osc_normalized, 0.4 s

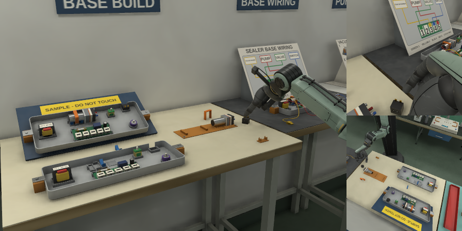R 561 -225 70, 60 -1 -80, 7 -100 6, 33, tips 19 20 149, 20 92 150, 8 52 90, -14 49 79. Base. Camera 140 917 439, 54 -78 -31, -82 -57 -2

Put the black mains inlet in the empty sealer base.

[0.003, -0.030, 0.025, -0.240, 0.142, 0.487, 0.42, 0.000, 0.000, 0.000, 0.000, 0.000, 0.000, 0.000, 0.000, 0.000, 0.000, 0.000, 0.000, 0.000, 0.000, 0.000]
